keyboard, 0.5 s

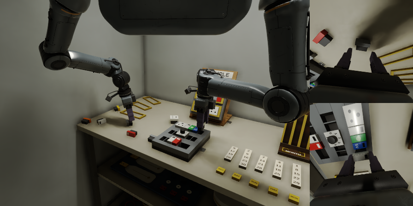R 212 409 831, 0 100 0, 58 0 82, 44. L -131 451 1000, 18 98 4, -23 0 97, 55. Base. Camera 500, 0 35 94, 100 1 0

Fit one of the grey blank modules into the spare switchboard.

R> d1 f6 e1 x10
